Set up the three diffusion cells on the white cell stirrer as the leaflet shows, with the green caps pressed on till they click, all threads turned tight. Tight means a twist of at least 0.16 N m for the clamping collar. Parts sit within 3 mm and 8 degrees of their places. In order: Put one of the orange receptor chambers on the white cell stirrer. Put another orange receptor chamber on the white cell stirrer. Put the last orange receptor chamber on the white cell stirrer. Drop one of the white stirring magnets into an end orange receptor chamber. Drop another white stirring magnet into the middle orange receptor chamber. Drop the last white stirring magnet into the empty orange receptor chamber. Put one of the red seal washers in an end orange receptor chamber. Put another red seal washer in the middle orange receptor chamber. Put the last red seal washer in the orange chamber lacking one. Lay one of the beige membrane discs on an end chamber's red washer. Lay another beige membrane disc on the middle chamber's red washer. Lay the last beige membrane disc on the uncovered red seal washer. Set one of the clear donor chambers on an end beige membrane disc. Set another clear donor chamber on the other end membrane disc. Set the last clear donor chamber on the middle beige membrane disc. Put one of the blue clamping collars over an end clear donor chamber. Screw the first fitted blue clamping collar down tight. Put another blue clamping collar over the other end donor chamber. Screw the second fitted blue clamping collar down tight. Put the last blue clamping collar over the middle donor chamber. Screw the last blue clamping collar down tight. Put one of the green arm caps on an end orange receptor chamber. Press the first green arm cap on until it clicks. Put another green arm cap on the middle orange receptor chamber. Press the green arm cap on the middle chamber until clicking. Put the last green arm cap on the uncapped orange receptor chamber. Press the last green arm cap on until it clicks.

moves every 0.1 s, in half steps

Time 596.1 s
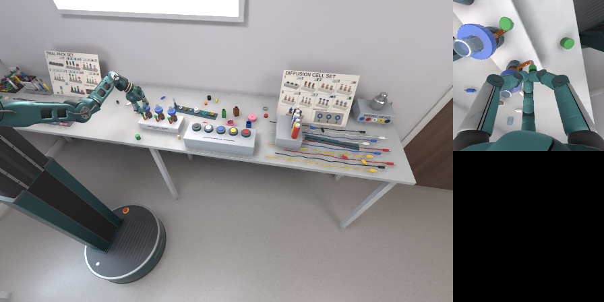C552 R361716492500600500406500465000t500491651i507504650m493504651e329655421

R492488485
R497496492t500498501i502501502
hold
hold
Rt500499500i501501500m499501500
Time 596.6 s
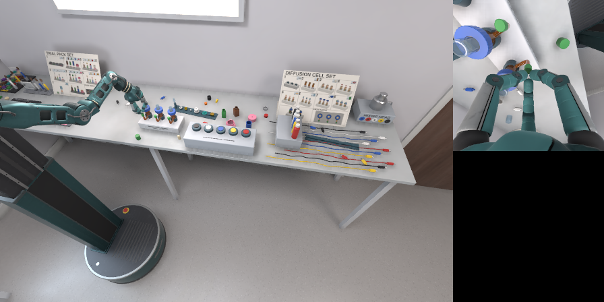C552 R360715490500600500406500465005t500489652i510506653m491505653e329657419

R502500500t500493500i506503500m494503500
R502500498t500490500i509505500m491505500
R502502498
R502502498
R504502500
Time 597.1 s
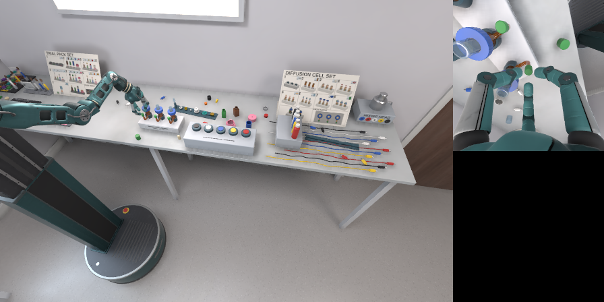C552 R361715490500600500406500465025t500479652i518510653m482510653e329657420

hold
R502502498
hold
hold
R500500500
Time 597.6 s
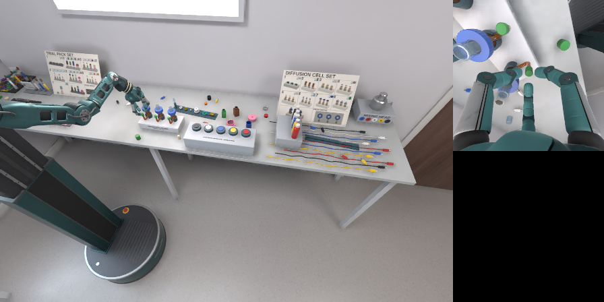C552 R361715490500600500406500465026t500479652i518511653m482511653e329657419

hold
R500502502
R500514500
R498524498
R498526498
R500518498
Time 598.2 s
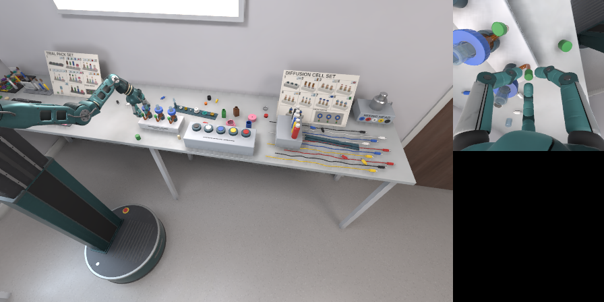C552 R361719490500600500406500465026t500479652i518511653m482511653e329657419

R500510500
hold
hold
hold
Rt500505500i495497500m505497500
hold
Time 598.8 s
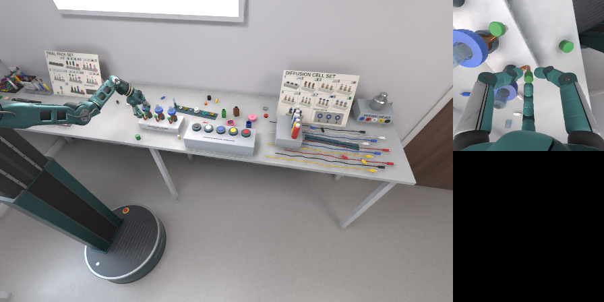C552 R361721490500600500406500465021t500481652i516509653m484509653e329657419

Rt500505500i495497500m505497500
Rt500505500i495497499m505497499
Rt500505500i495497499m505497499
Rt500501500i498499499m502499499
Rt500503498i494497497m506497497
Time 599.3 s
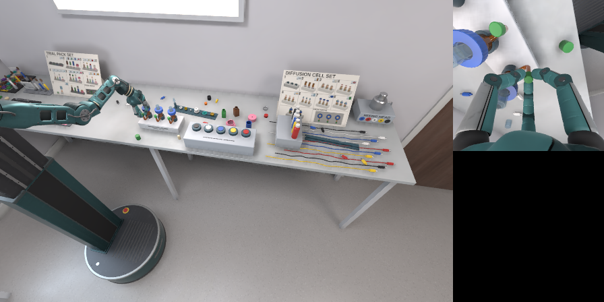C552 R361721490500600500406500465013t500485653i513507653m487507653e329657419

Rt500507496i490494494m510495494
Rt500509495i488493493m511493493
Rm511494494
Ri489494494
hold
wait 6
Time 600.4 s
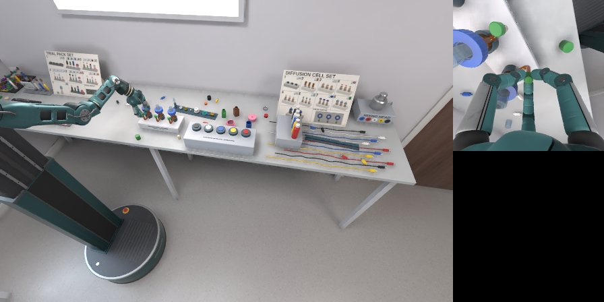C552 R361721490500600500406500465011t500486652i512507652m489507652e329657419

R500496500
R500494500
R500494500
R500494500
hold
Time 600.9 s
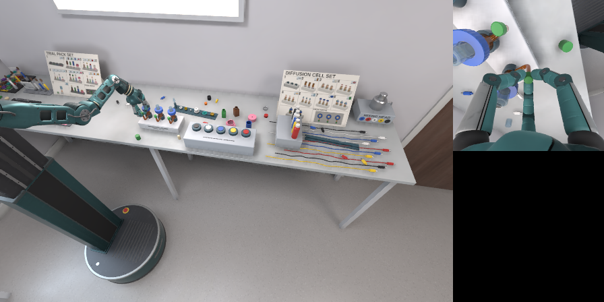C552 R361719490500600500406500465011t500486652i512507652m489507652e329657419

hold
hold
R500492500t500512494i484490490m515491491
R500480500t500514493i482489489m517490490
R498468500i482489488m517490489
R498462498
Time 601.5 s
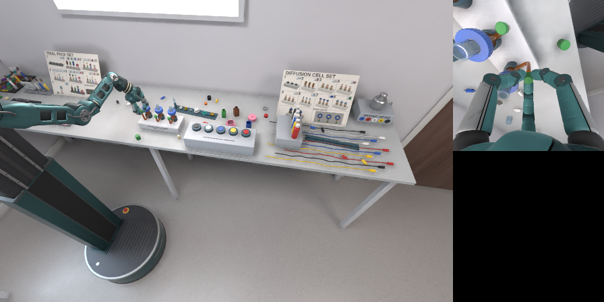C552 R361715490500600500406500465010t500486652i512507652m489506652e329657419

R496464498
R496470500
R496482500
hold
hold
hold
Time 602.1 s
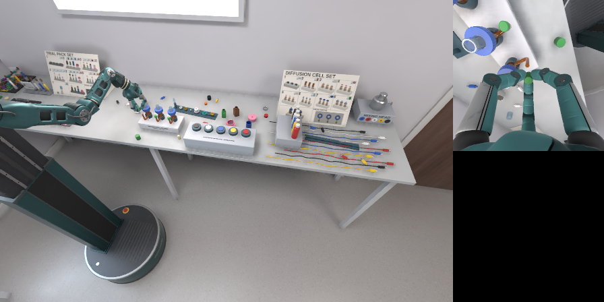C552 R360709489500600500406500465010t500486652i511507652m489506652e329657419

hold
R504520500
R508540499
R506544499
R504534500
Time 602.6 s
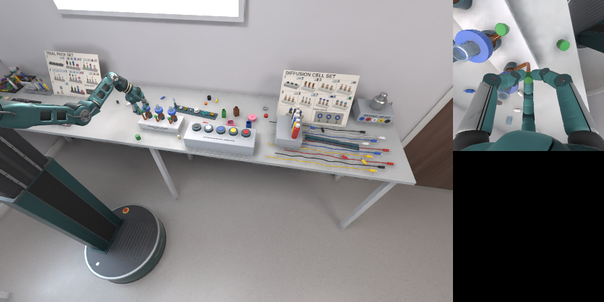C552 R361717489500600500406500465010t500486652i511507652m489506652e329657419

R500518500
hold
hold
hold
hold
R500504500
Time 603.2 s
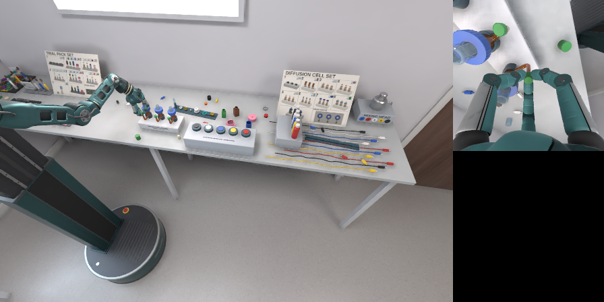C552 R361718489500600500406500465010t500486652i511507652m489506652e329657419

R502510500t500514492i483489489m517490490
R502512500
R500512500
R500510500
R500506502
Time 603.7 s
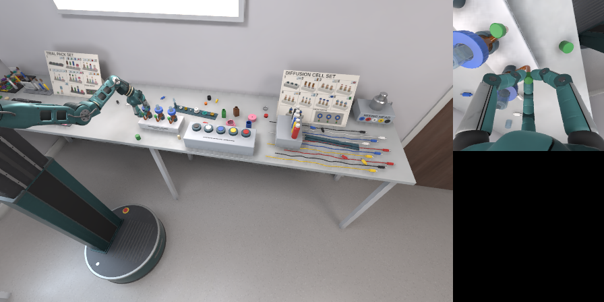C552 R362721489500600500406500465010t500487651i512507652m489506652e329657419

R500502502
hold
hold
Rt500507496i491494495m509495495
Rt500499500i499500500m501500500
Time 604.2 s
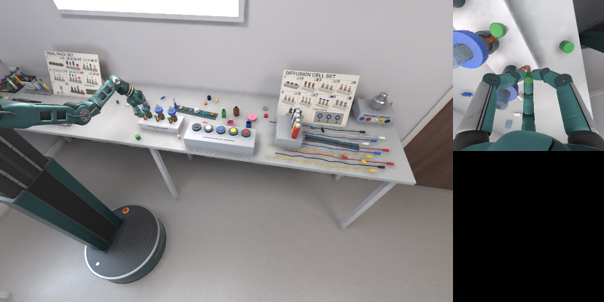C552 R362721490500600500406500465011t500486651i512507652m489506652e329657420

Ri501500500m499500500
Rt500499500i501501500m499501500
Rt500498500m498501500
Rt500498500i502501500m498501500
R500502500t500496500i503502500m497502500
Rt500498500
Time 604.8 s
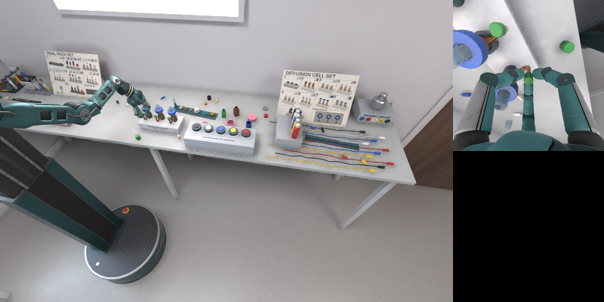C552 R362721490500600500406500465018t500482652i515509652m486508652e329657420

Rt500498500m497502500
hold
R500498500t500499501i501501500m498501500
R500496500t500499501
R500490500
R500482498
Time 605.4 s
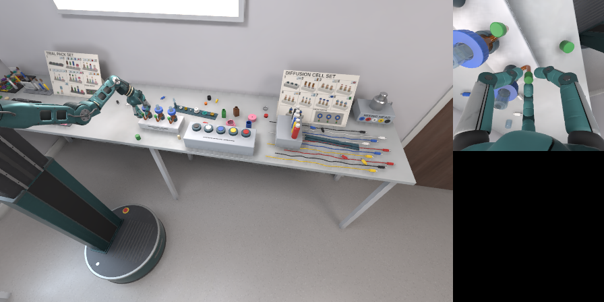C552 R362720490500600500406500465024t500480653i518510652m482510652e329657420

R500474498
R500472498
R500478500498500498500
R500488500
hold
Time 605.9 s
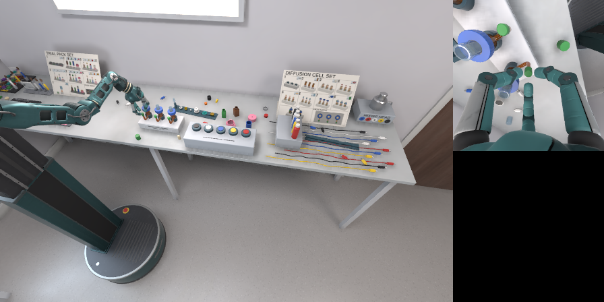C552 R362715489501600500406501465024t500480653i518510652m482510652e329657419

hold
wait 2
R500500500t500503500i498499500m502499500
R500502502502500502500t500506500i496498500m504498500
R500504502i496498500
Rt500506500i496497500m504498500
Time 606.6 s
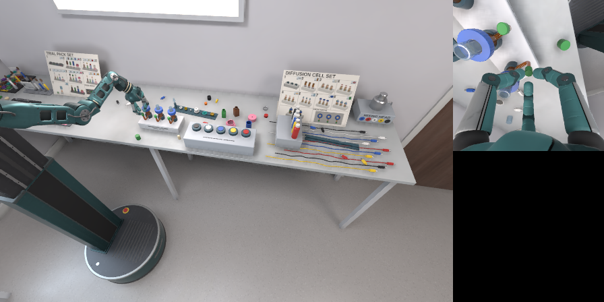C552 R362715490500600500406500465017t500485653i515509653m485509652e329657419

R500504500t500505500i495497500m504498500
Rm504498500
R500502500t500501500i498499500m502499500
R500502500t500504498i495497497m505497498
R500506500t500501500i498499500m502499500
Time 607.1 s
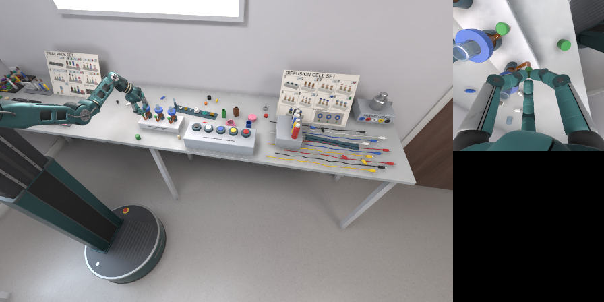C552 R362716490500600500406500465005t500490652i510506652m490506652e329657419

R500508500498500498500
R500508502t500498501
R500506502t500499500
R500508502
R500512502
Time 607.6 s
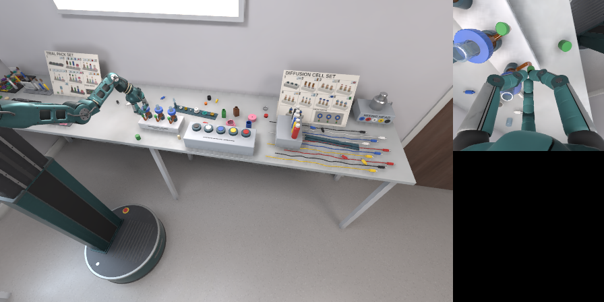C552 R362717490501600499406501465004t500490653i509505652m491505652e329656420

R500514502i501500501
R502516502
R502520504
R502522504
R502524504
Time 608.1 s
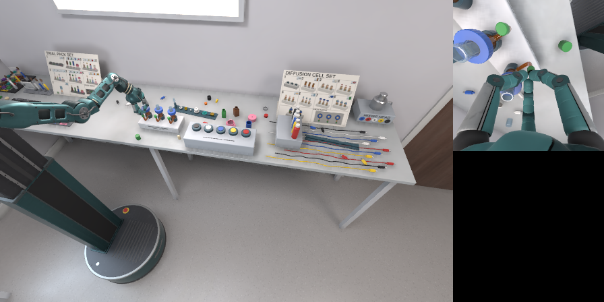C552 R362717490501600499406501465004t500490652i509505652m491505652e329655421

R501528506
R501530508i501501502
R501532506
R502532504i503502504
R500532502500500502500i506503505
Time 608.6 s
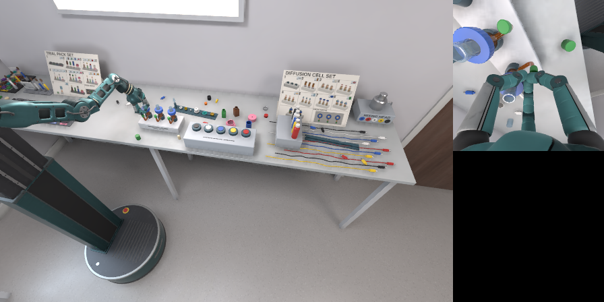C552 R362719492501600500406501465001t500489653i503502648m490506653e330654422

R500528496i509505507
R498528496i512507508
R498532498i514508508
R500534498i516509509
R500536500i518510510
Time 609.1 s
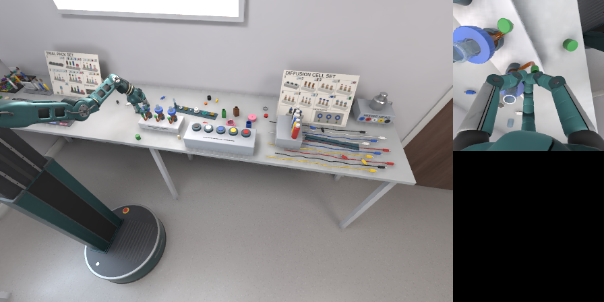C552 R362720492502600501406502465000t500489653i501501648m490506653e330653423

Ri520511510
R503506508500500500500i521512510
Ri523513511
Ri524514510
Ri525514510
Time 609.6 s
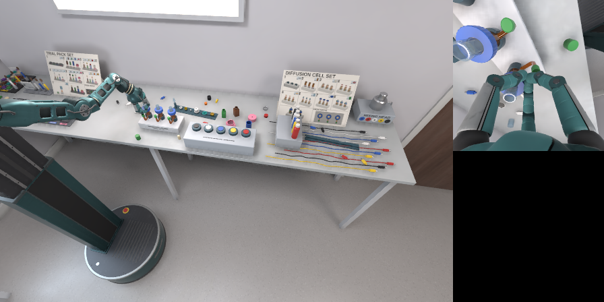C552 R362719493502600500406502465001t500489653i503502649m490506653e330653423

Ri526515510m502499499
Ri528516510
Ri529517511
R502506504500500502500t500500499i530518511
R502496502500500504500i532518511m502499499
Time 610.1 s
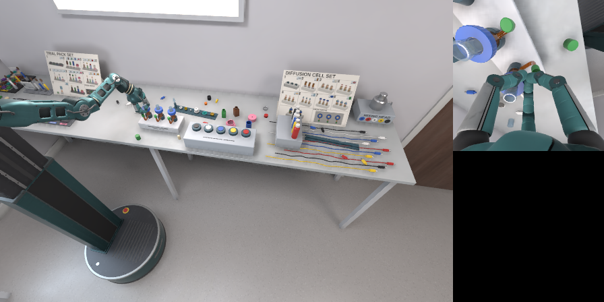C552 R362719492501600500406501465001t500489653i503502649m490506653e330653423

R502486500500500504500i533519511m503499499
R497486490i532519510
R494492483t500501500
R494502481i518510504m499500500
Rt500500501i488493497m499501501
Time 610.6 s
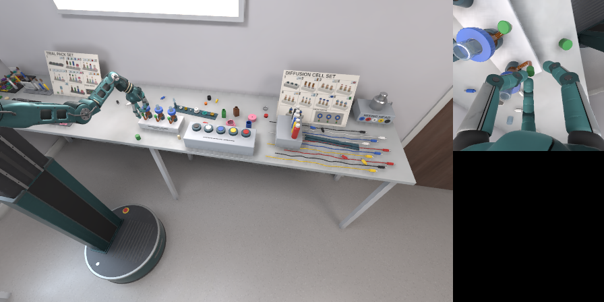C552 R362716491500600500406500465022t500490652i534520660m492504652e329656420

Ri478487494
Ri480488493
R500502500i488493495
hold
R500502500
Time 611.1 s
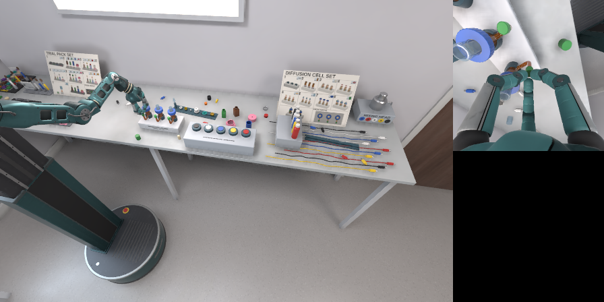C552 R362716490500600500406500465005t500489653i511506653m491505653e329657420

R500502500
Ri498499500
Ri498499499
Ri498499499
Ri497499499
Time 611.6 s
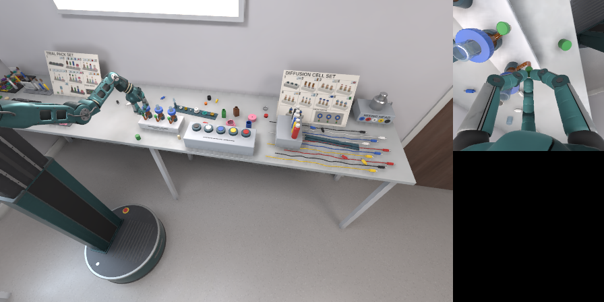C552 R362716490500600500406500465005t500489653i510506653m491505653e329656420

R500502498
R500502496i497498499
R502504496
R502506498i498499499
R500508500
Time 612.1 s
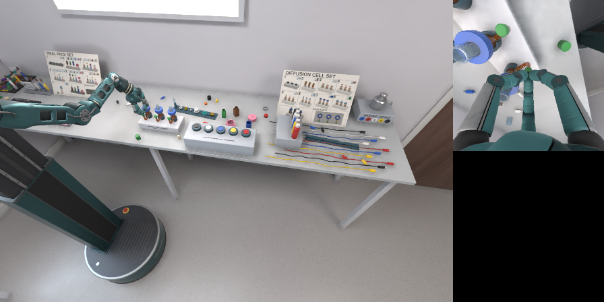C552 R362717490500600500406500465004t500489653i509505653m491505653e329657419

R500510502
R500512502i498499499
R500514504
R500516504
R501516506
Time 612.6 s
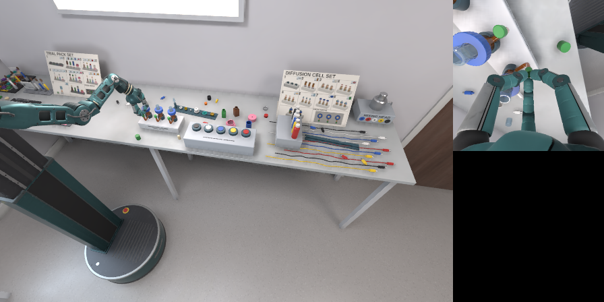C552 R362718489500600500406500465005t500490653i511506653m491505653e329657420

R501518506t500500499i496498498
R501520506
Ri495497499
Rt500499500i498499499m501499499
Rt500502499i496497498m505497497
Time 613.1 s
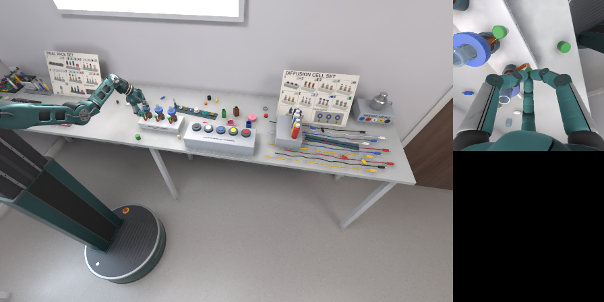C552 R362718489500600500406500465005t500490652i511506651m492505652e330657420

Rt500506498i492495496m509495495
Rt500510495i486492493m514492491
Rt500516491i478487486m521488485
R501516508t500520487i472484479m527485478
R501518510
R501518512i471483478m527485477
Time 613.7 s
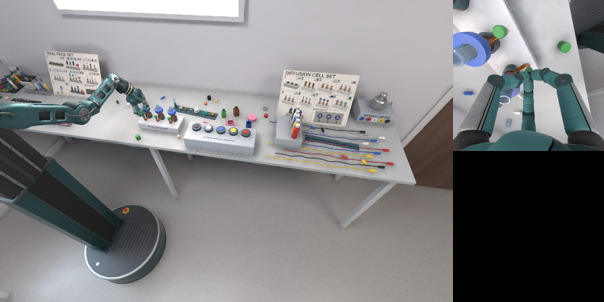C552 R362718489500600500406500465002t500493650i511507651m494503651e330656420

R501522514
R503524514
R502526516
R502530516
R502532518
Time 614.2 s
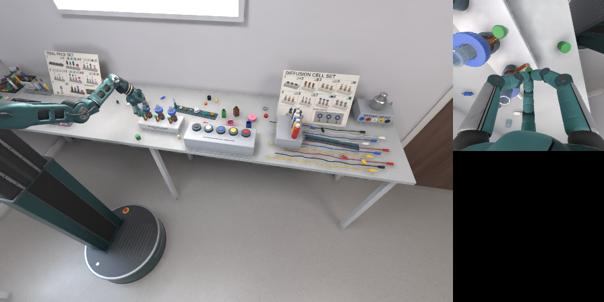C552 R362719489500600499406500466002t500493650i512507651m494503651e330655422

R502534518
hold
hold
R502528518
R502524518
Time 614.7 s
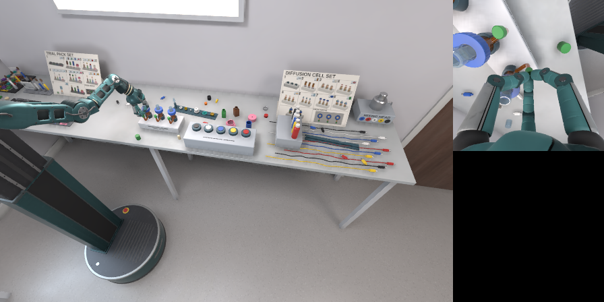C552 R362719489500600499406500466002t500493650i512507651m494503651e330654422

R502520516
R501516514
R501510512
R501506510
R501502510
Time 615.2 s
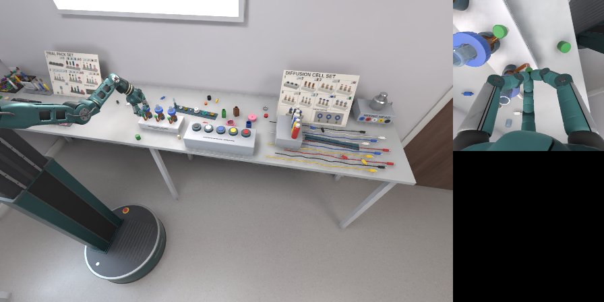C552 R362718489500600499406499465001t500493650i511507651m494503651e330656420

R499498506
R500496504
R500496500
R500496500
Rt500515491i477487485m521488484
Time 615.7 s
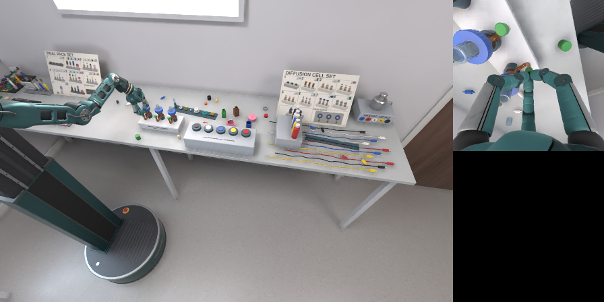C552 R362717490500600500406499465001t500493651i511506651m494503651e329657420

Rt500513493i479488487m519489486
R500498500t500513492
Ri480488486
hold
hold
R500500500t500510494i483490488m517490488
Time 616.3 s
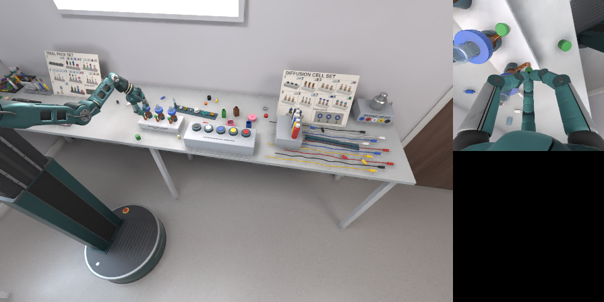C552 R362717490500600500406500465000t500493650i510506652m494504652e329657420

R500498500t500501498i493496494m506497494
Rt500490501i504502499m493504499
Rt500486502i509505501m488507501
hold
hold
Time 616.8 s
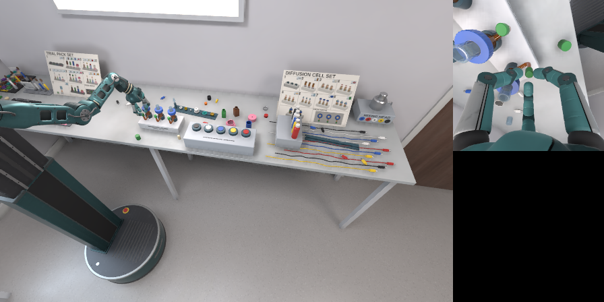C552 R362717490500600500406500465023t500479652i517510652m483510652e329657420

hold
hold
R500506498
R498514498
R498520496
R500518498
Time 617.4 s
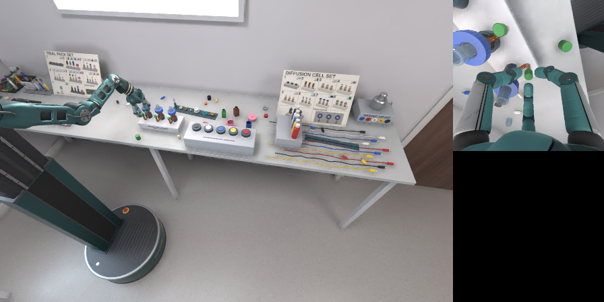C552 R362719489500600500406500465026t500479652i518511653m482511652e329657419

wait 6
R500498500
hold
hold
hold
Rt500504500i496497500m504498500
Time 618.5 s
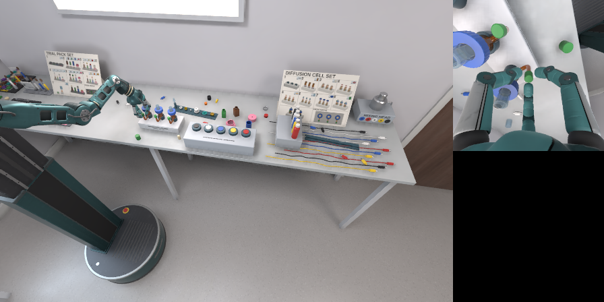C552 R362720489500600500406500465026t500479652i518511653m482511652e329657419

hold
Rt500504500i495497500m504498500
Rt500504500i495497500m504498500
Rt500504500i495497500m504498500
Rt500504500i499500499m504498500
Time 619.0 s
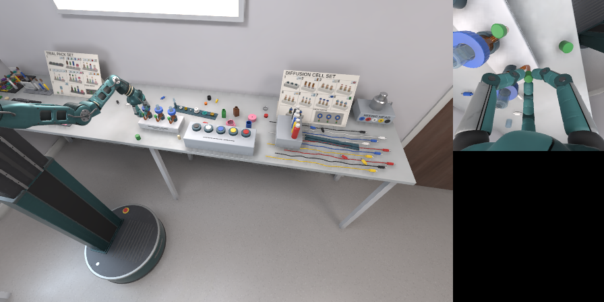C552 R362720489500600500406500465013t500485653i513507654m487508653e329657419

Rt500501499i496498498m502499499
Rt500505497i491495495m507496496
Rt500507496i488493494m510494494
hold
hold
Ri490494495
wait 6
R500498500
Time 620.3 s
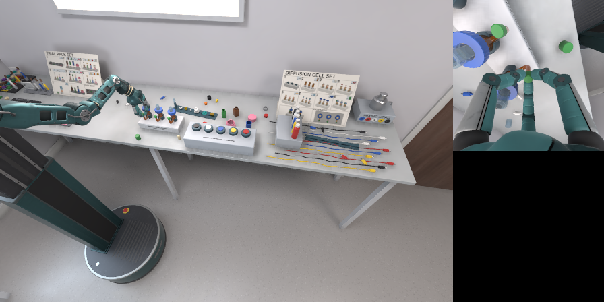C552 R362720489500600500406500465011t500486652i512507653m488507652e329657419

R500496500
R500496500
R500496500
hold
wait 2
R498500498
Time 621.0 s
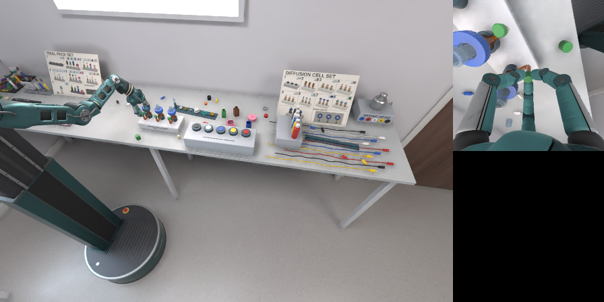C552 R362719490500600500406500465011t500486652i511507653m488507652e329657419

R496504498
hold
R496504498
hold
hold
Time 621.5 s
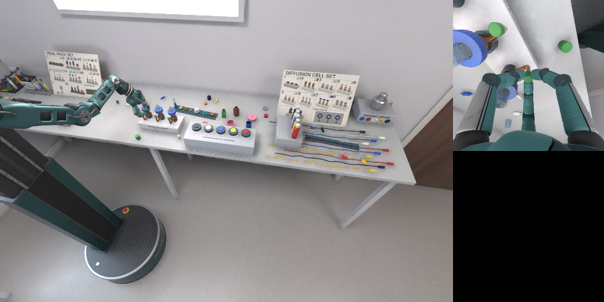C552 R361720489500600500406500465011t500486652i511507653m488507652e329658419

hold
Rt500503499i495497498m505497498
Rt500499500i499500500m501500500
Ri501500500m499500500
Rt500499500i501501500m499501500
Rt500498499i502501499m498501499
Rt500497499i502501499m498501499
Rt500495500i506503500m496503500
Rt500497501i505503500
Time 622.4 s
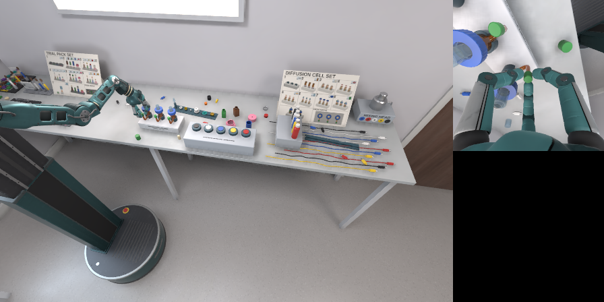C552 R361720489500600500406500465020t500481651i515509652m484509652e329658419

Ri503502500
hold
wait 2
R500498500t500499500
R500496500
R500492500
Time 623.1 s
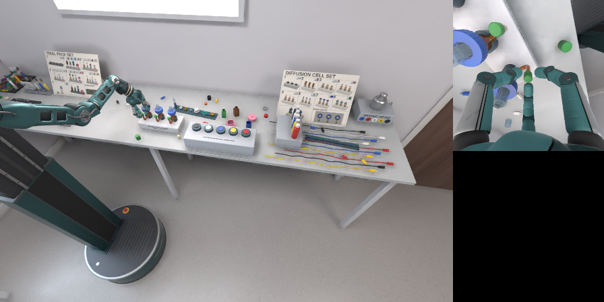C552 R361720489500600500406500465026t500479652i518511652m482510653e329658419

R500486500
R500482500
R500482498
R500486500
R500492500
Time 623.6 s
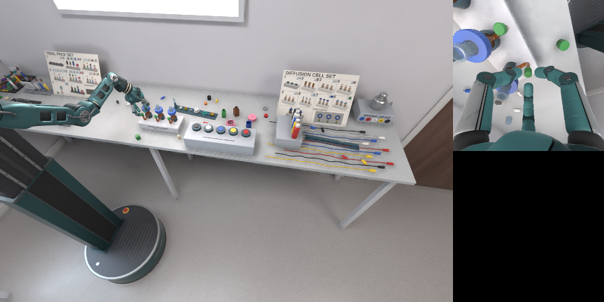C552 R361716489500600500406500465026t500478652i518511652m482510653e329658419

hold
hold
hold
R498476500t500495500i505503500m495503500
R498452500t500489500i510506500m490506500
R500432500t500485500i514508500m486508500
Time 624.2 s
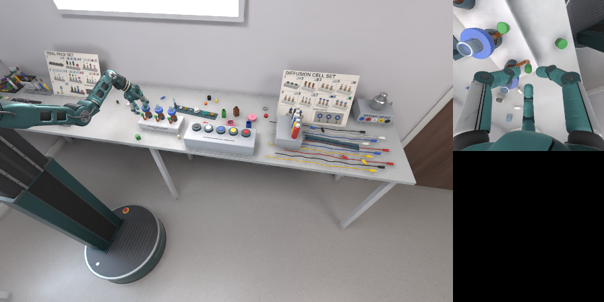C552 R361711489500600500406500465036t500473652i523513652m478513653e329658419

R500422498498500498500
R500414500t500494500
R498414502
R500422500
R500436500
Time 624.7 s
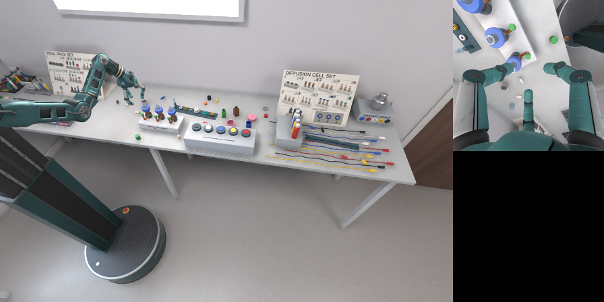C552 R361690489501600500406501465059t500462652i533519653m467519653e329654422

R500450500
R500460500
R500478500
R500492500
hold
